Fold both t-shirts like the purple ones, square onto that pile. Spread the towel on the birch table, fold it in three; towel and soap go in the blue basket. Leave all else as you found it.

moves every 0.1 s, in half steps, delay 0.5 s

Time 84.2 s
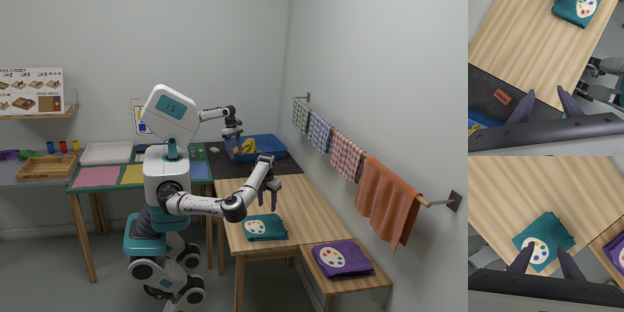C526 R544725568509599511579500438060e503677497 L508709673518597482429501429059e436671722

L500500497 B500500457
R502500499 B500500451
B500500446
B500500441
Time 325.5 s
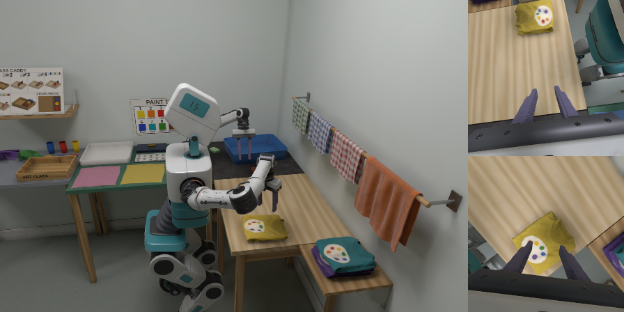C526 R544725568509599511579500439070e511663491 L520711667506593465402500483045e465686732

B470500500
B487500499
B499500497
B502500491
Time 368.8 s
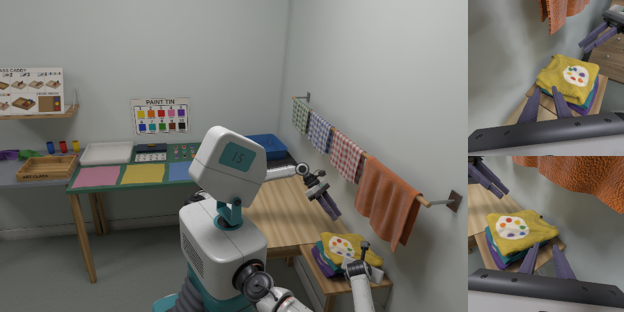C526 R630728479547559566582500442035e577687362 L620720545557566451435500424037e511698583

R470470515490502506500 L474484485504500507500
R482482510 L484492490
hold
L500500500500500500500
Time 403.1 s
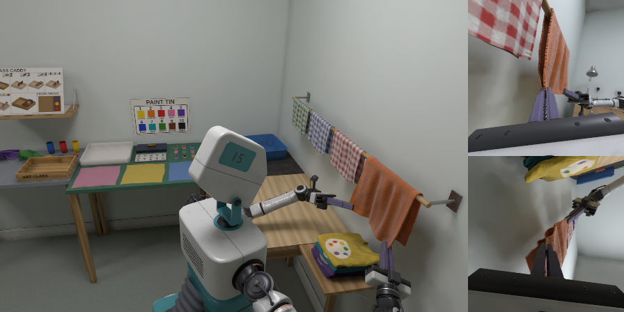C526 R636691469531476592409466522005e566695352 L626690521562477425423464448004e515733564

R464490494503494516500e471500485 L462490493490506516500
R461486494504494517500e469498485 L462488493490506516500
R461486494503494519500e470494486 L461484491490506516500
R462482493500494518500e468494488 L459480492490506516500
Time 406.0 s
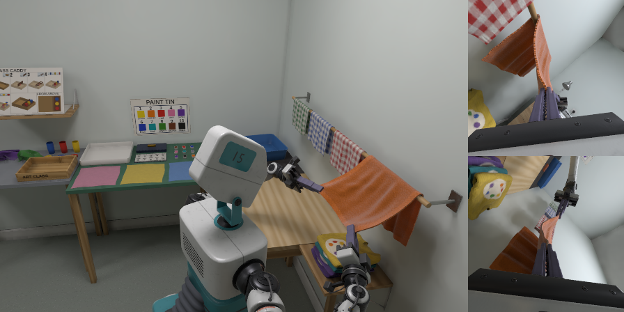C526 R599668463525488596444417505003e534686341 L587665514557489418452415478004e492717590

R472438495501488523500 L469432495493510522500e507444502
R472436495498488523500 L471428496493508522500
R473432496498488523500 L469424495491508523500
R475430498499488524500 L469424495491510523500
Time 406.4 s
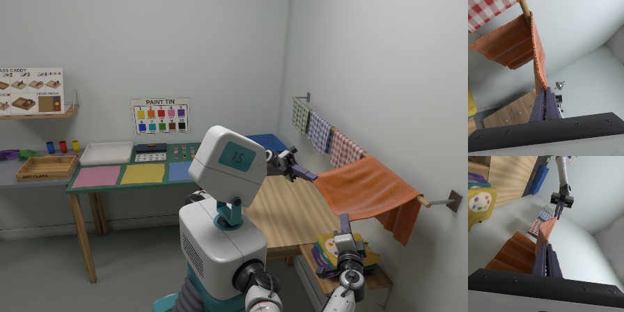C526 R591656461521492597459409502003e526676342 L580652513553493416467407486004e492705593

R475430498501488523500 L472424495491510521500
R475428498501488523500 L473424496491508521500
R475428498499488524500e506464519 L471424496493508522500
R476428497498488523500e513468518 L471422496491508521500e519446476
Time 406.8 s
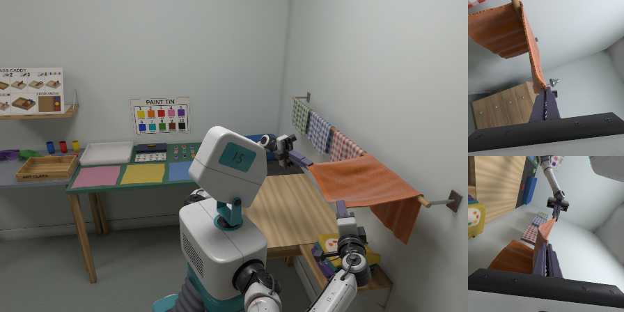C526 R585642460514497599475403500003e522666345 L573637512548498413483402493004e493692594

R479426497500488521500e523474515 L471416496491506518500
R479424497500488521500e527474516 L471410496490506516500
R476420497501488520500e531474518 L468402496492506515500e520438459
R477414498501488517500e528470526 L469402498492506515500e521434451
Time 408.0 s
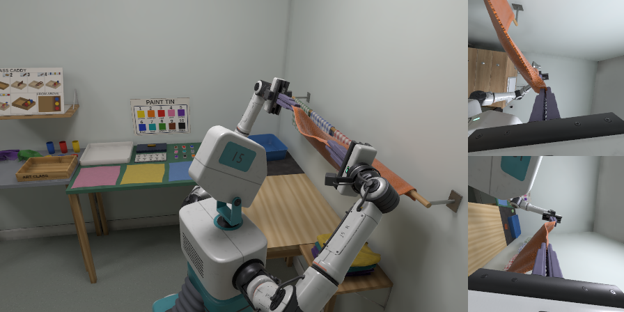C526 R569590459487501599522403504003e533642361 L553580509533499406527404510004e501649573

R494480502502494509500e516496515
Re505500503 L501500502500496503500
R502498499
L500500500500500500500
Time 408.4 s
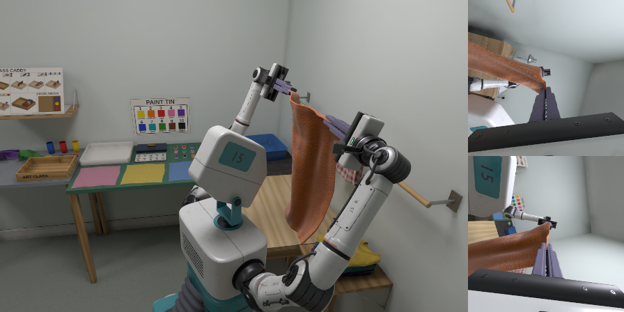C526 R564573459478499598534406506003e541634371 L548568509529498404538409514004e500638562

hold
hold
hold
hold
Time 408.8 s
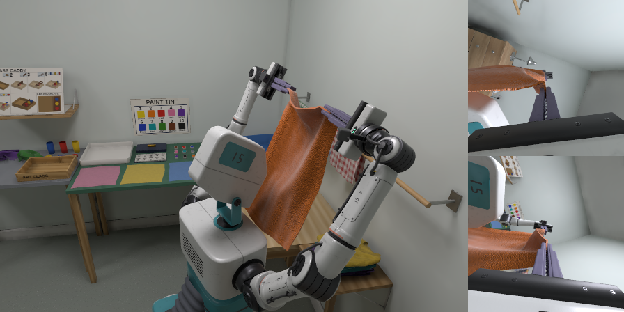C526 R563567460474497596540409508003e545633375 L549568511535498406544412518004e498638563

hold
hold
hold
hold
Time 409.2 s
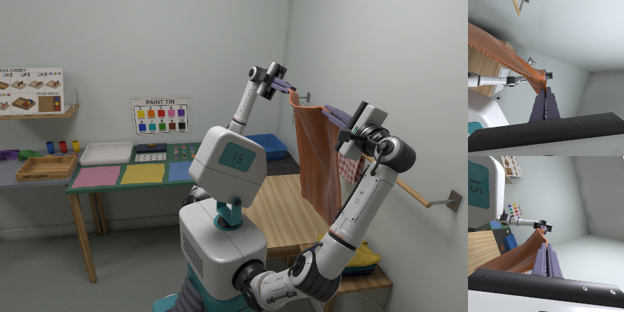C526 R563567460474496596540409507003e545633375 L549568511535499406544412518004e498638563

hold
hold
hold
hold
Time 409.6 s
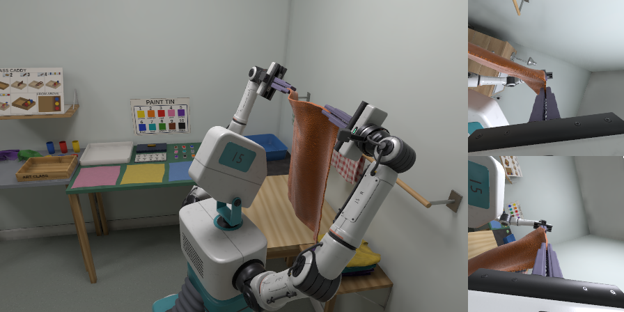C526 R563567460474496596540409507003e545633375 L549568511535499406544412518004e498638563

hold
hold
hold
hold
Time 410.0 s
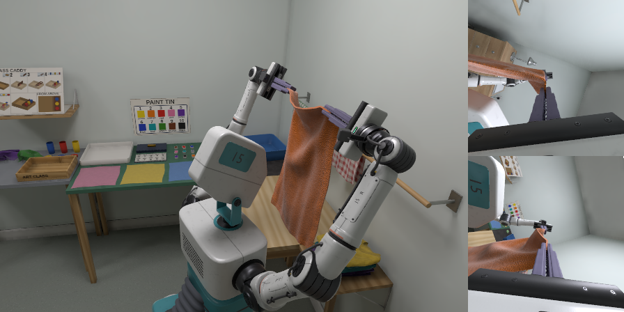C526 R563567460474496596540409507003e545633375 L549568511535499406544412518004e498638563

hold
hold
hold
hold
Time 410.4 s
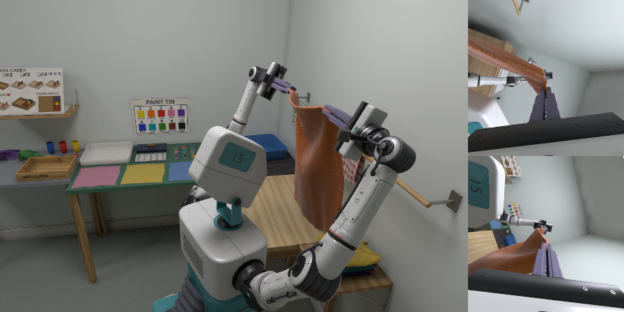C526 R563567460474496596540409507003e545633375 L549568511535499406544412518004e498638563

hold
hold
hold
hold
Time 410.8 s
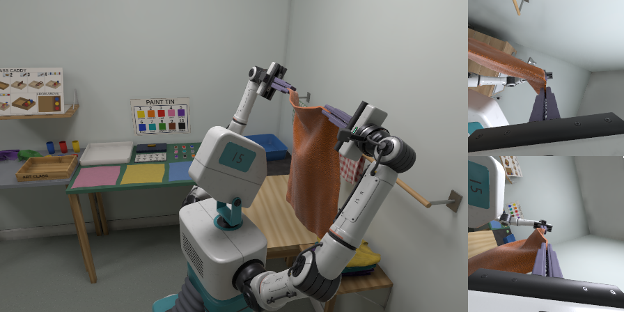C526 R563567460474496596540409507003e545633375 L549568511535499406544412518004e498638563

hold
hold
hold
hold
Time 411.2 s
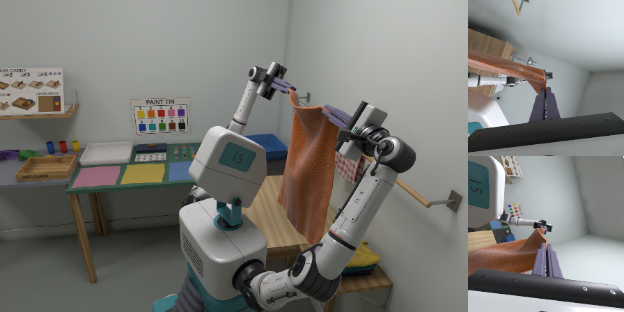C526 R563567460474496596540409507003e545633375 L549568511535499406544412518004e498638563

hold
hold
hold
hold
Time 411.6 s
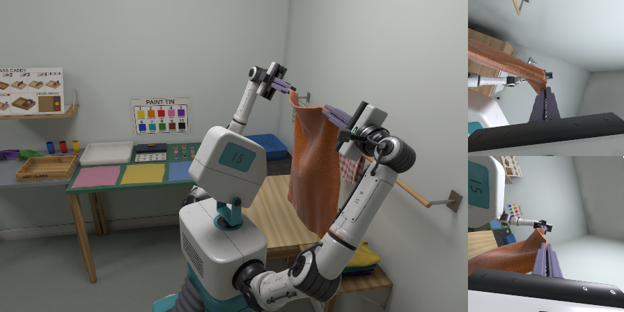C526 R563567460474496596540409507003e545633375 L549568511535499406544412518004e498638563

hold
hold
hold
hold
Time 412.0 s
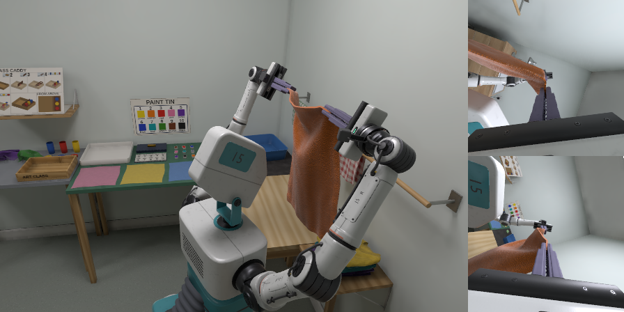C526 R563567460474496596540409507003e545633375 L549568511535499406544412518004e498638563

hold
hold
hold
hold
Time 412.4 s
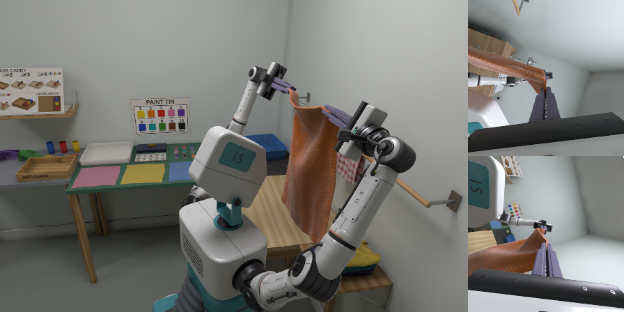C526 R563567460474496596540409507003e545633375 L549568511535499406544412518004e498638563

hold
hold
hold
R500502503494500508500 L500510503499492508500
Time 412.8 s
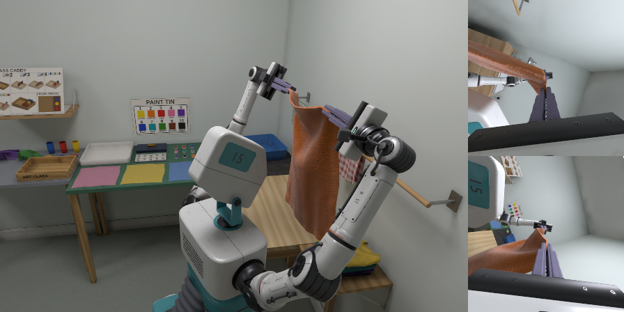C526 R563567460474496596540409507003e545633375 L549568511535499406544412518004e498638563

R502508506489502515500e501496504 L501522507500486516500
R506518513487504516500e504500499 L500528513500484518500
R510528515486506517500e500502494 L503534513500484518500
R514536517486508517500e495504494 L503538510501484517500
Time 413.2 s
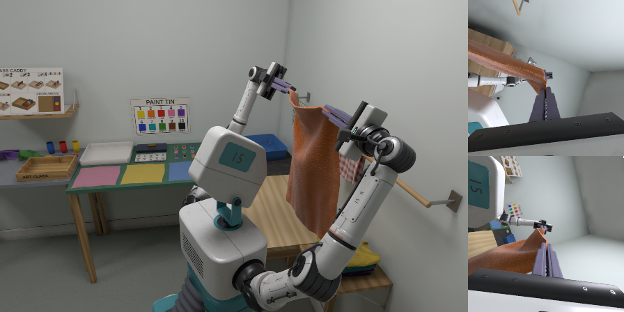C526 R563567460474496596540409507003e545633375 L549568511535499406544412518004e498638563

R516544518485508516500 L503542513503484519500
R516548518485506516500 L500542513500484518500
R516552518485506516500e500508487 L500542513501484517500
R513552521486506514500e505512485 L499544514501484517500
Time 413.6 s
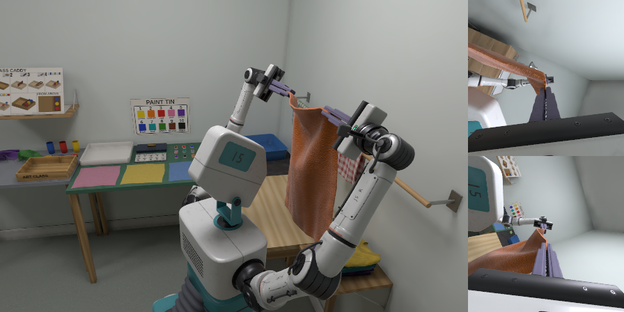C526 R564569461476501597547413512003e545632376 L549572512543502410550416522004e496641569

R513550521486506514500e504510489 L499544514501486517500
R511550519485506513500 L500542516500486516500
R510548518486506512500 L499540514500486516500
R507546518486506512500 L496542514501488517500
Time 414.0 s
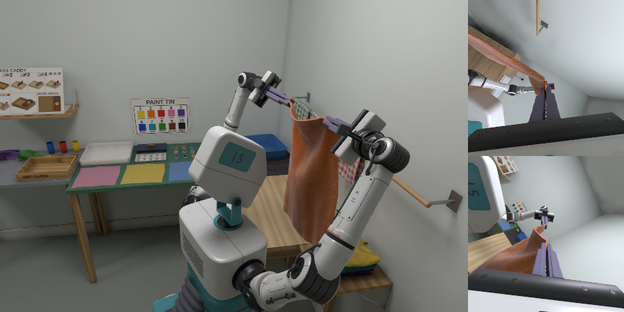C526 R567579465480509598559421519003e544633374 L549581515553509416558424528004e491646576

R506544519485504510500 L496542514503490516500
R504544520485502507500 L496542517503490516500
R504546520485502507500 L496544517502488514500
R503546519488502508500e510504499 L496546517502490514500
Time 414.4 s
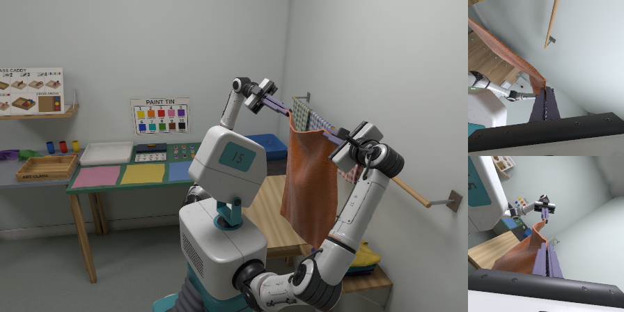C526 R570590470483517597568430524003e545635371 L549590518561517422563431535004e485650582

R503544519488502508500e516508497 L496546517502492514500
R503544519488502508500e511504501 L496544517502492514500
R500542518490502506500 L493542516502490514500
R499540517490502506500 L493542516500490513500
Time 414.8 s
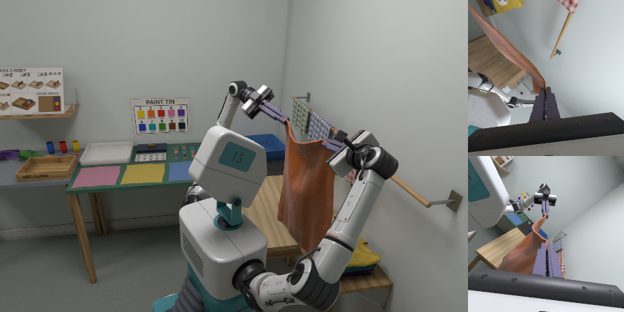C526 R571600474485526595573438528003e544635371 L549600521565525428568439540004e481652585

R500538516490500506500 L495540515502492512500
R501536517490500506500 L497538515502494512500e481510508
R502534514491502505500e507500502 L496534514501494510500
R499520508e507504499 L495520507
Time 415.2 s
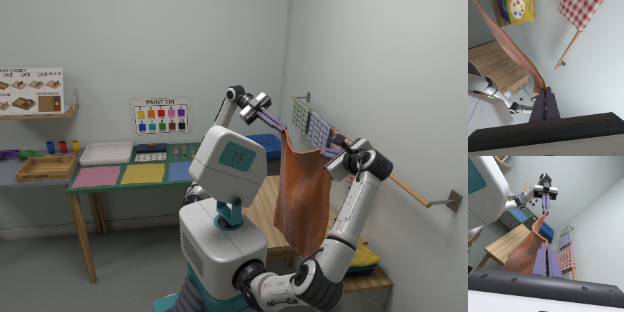C526 R572610478485534593577445532003e546636371 L548610525567533434571445544004e477656588

R498506501498500501500
hold
hold
hold
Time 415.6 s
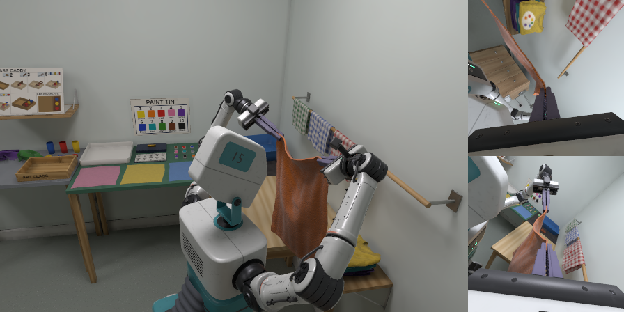C526 R572618482484540590580451536003e546635372 L547619528568540438573451549004e473659590

hold
hold
hold
hold
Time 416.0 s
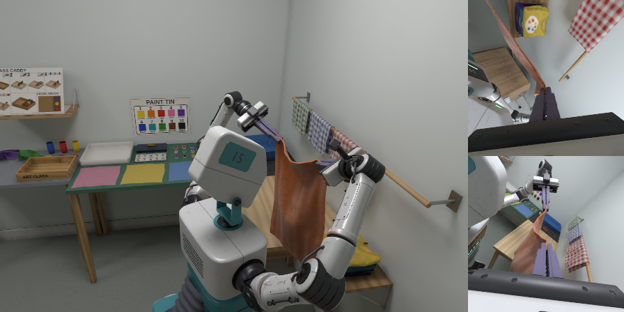C526 R572621483484541590581453536003e547636372 L546621529568541439573453550004e471660591

hold
hold
hold
hold
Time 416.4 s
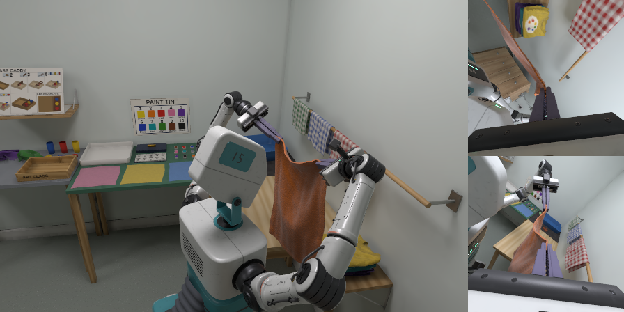C526 R572621483484541590580453536003e547635372 L546621529568541439573453550004e471660591

hold
hold
hold
hold
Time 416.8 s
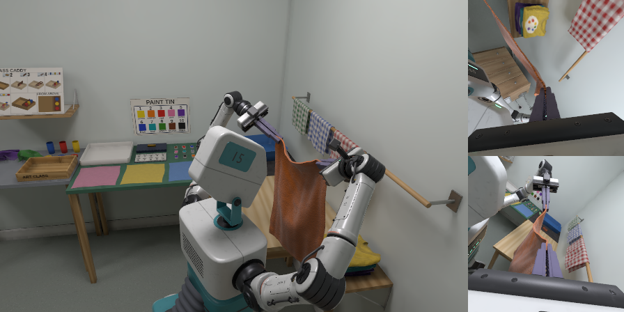C526 R572621483484541590580453536003e547635372 L546621529568541439573453550004e471660591

hold
hold
hold
hold
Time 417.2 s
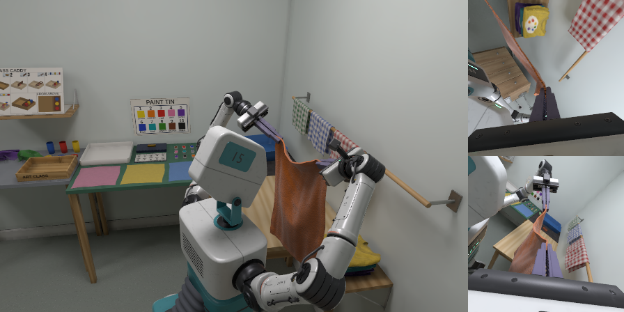C526 R572621483484541590580453536003e547635372 L546621529568541439573453550004e471660591

hold
hold
hold
hold
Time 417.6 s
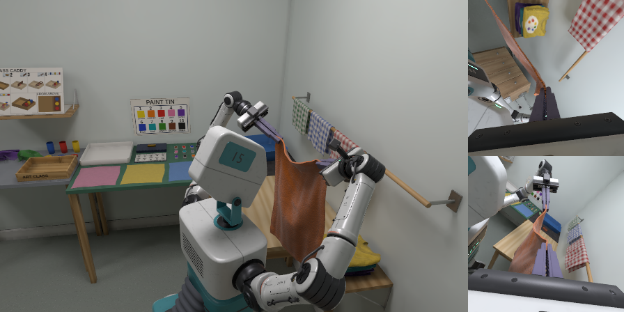C526 R572621483484541590580453536003e547635372 L546621529568541439573453550004e471660591

hold
hold
hold
hold
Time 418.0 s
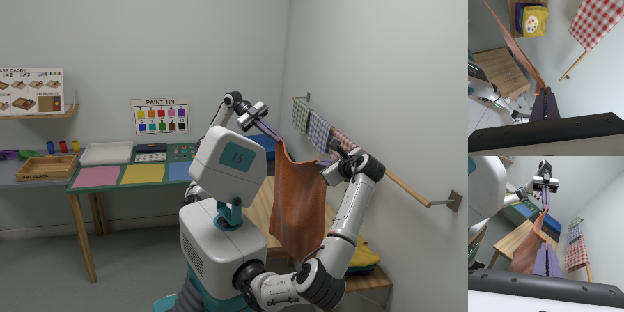C526 R572621483484541590580453536003e547635372 L546621529568541439573453550004e471660591

hold
hold
hold
hold
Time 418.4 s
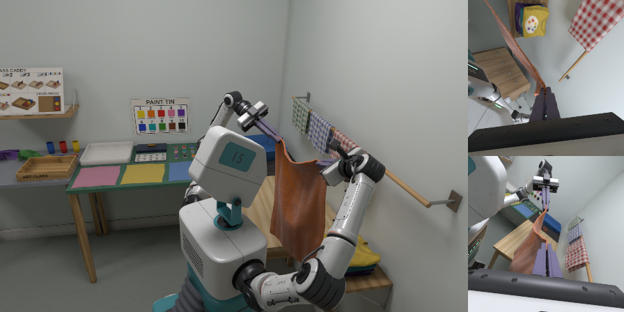C526 R572621483484541590580453536003e547635372 L546621529568541439573453550004e471660591

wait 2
B500500498
B499500492
B497500481
B495500468
R500500497 L502500499 B493500456
L502500499 B492500446
R500500497 B491501438
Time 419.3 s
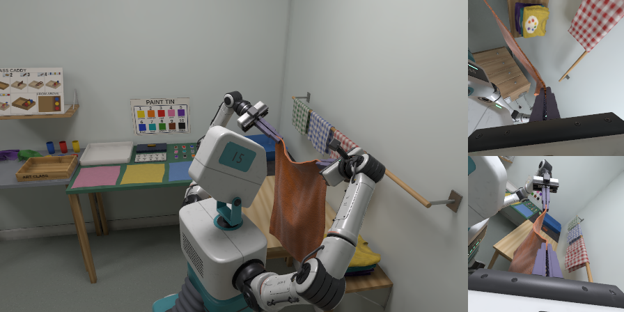C526 R572621483484541590581453536003e547635372 L546621529568541439573453549004e472660591

B490501432
R500498500500502500500 B489501428
B489501426
R500500500 B489501425
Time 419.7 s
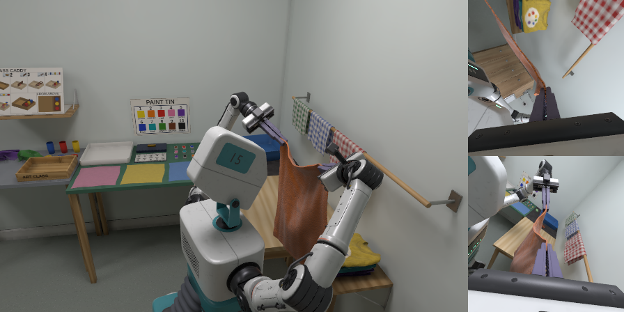C526 R572621474492541591583453529003e536636366 L550621522562541433577453543003e481660591

L500500500 B490500427
B490500431
B491501437
B492501444
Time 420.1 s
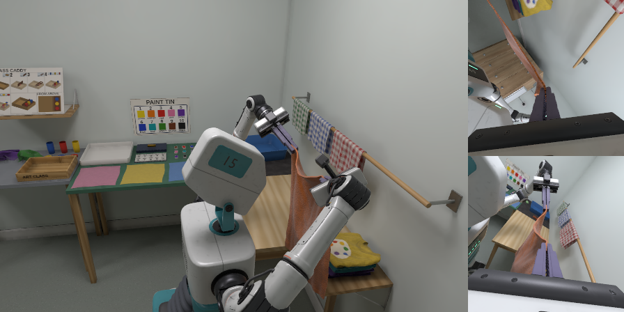C526 R568621453511541590588453511003e511636355 L557621505547541422584453526003e504660586

B493500454
B494500465
B496500477
L500500503 B499500489
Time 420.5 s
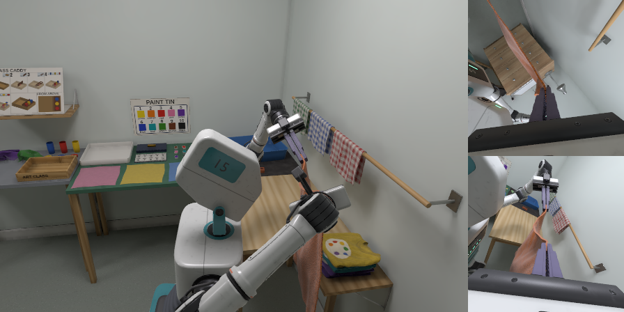C526 R559621432531541586588453491003e482636349 L560621485528541413588453507003e526659576

R503500503 L501500504 B499500495
B496500491
B491500483
B486500474
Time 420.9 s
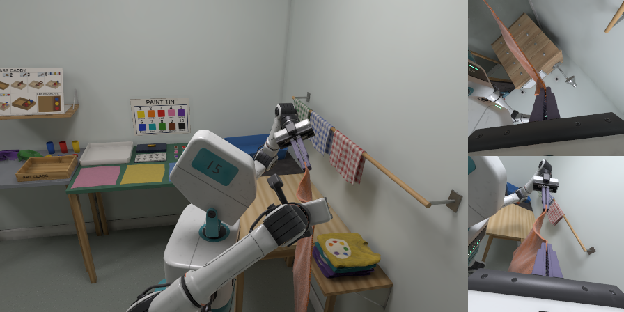C526 R551621420543541580585453478003e462636349 L560621472516541410588453494003e539659568

L497500497 B482501466
B478501459
R497500500 B475501452
B472501445
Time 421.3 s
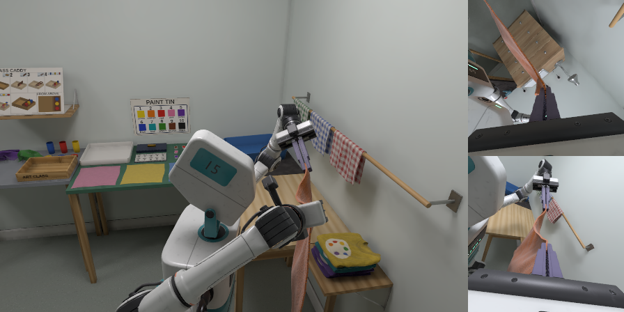C526 R549621418546542579585453476003e458635350 L559621470513541410588453491003e541660566

B469502439
L500500500 B466502434
R500498500 B464502430
R499498498 B462503426
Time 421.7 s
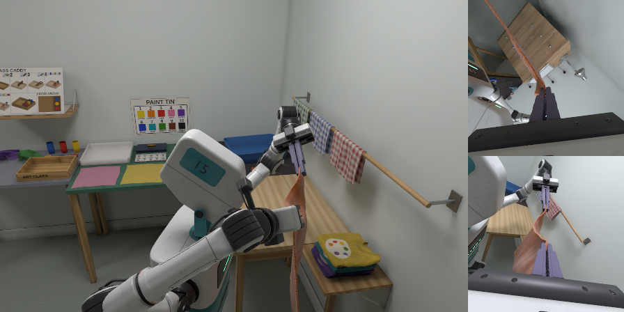C526 R537621412553542574582453467003e439635353 L552621463504541409586453482003e544660560

B460503423
B459503421
B459503420
B458503419
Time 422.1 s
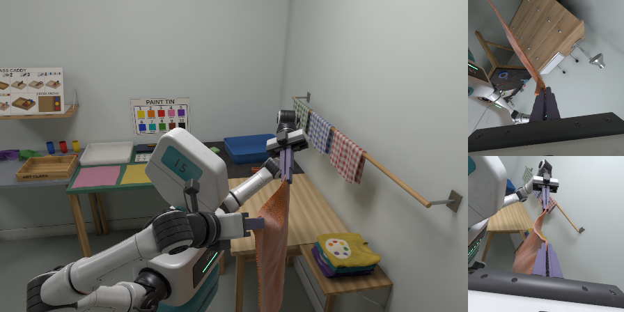C526 R513621404566542563575453453003e407636364 L538621451487541410582453467003e548660547

L500500500 B458503419
B459503420
B461503422
B462503425
